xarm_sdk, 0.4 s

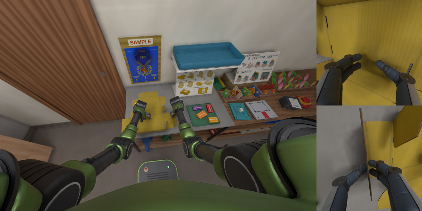R 541 -198 832, 0 25 -97, -3 97 25, 1, tips 0 -12 146, 12 6 147, -12 6 147. L 553 56 806, 3 -39 -92, -2 92 -39, 32, tips 0 24 144, 12 -25 147, -12 -25 147. Base. Head -6 57. Camera 98 -10 1725, 54 -5 -84, -10 -99 0
right.set_servo_cartesian([540.6, -198.0, 832.1, 165.3, 0.3, -178.1])
right.set_gripper_position(8)
right.move_thumb(0.0, -12.0, 145.9)
right.move_index(11.5, 6.3, 147.1)
right.move_middle(-11.5, 6.3, 147.1)
left.set_servo_cartesian([552.7, 55.6, 806.5, -156.8, 0.9, -178.3])
left.set_gripper_position(216)
left.move_thumb(0.0, 23.7, 143.6)
left.move_index(11.5, -25.5, 146.8)
left.move_middle(-11.5, -25.5, 146.8)
base.move(0.0, 0.0, 0.0)
head.move(-5.8, 57.3)

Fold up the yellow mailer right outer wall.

right.set_servo_cartesian([541.1, -164.3, 868.0, 182.5, 0.0, -178.1])
right.set_gripper_position(0)
right.move_thumb(0.0, -1.4, 140.8)
right.move_index(11.5, -1.4, 143.0)
right.move_middle(-11.5, -1.3, 143.0)
left.set_servo_cartesian([547.0, 57.3, 788.6, -155.9, 0.2, -178.3])
left.set_gripper_position(453)
left.move_thumb(0.0, 57.8, 146.5)
left.move_index(11.5, -25.5, 146.6)
left.move_middle(-11.5, -25.5, 146.6)
base.move(0.0, -0.1, 0.0)
head.move(-5.6, 57.3)
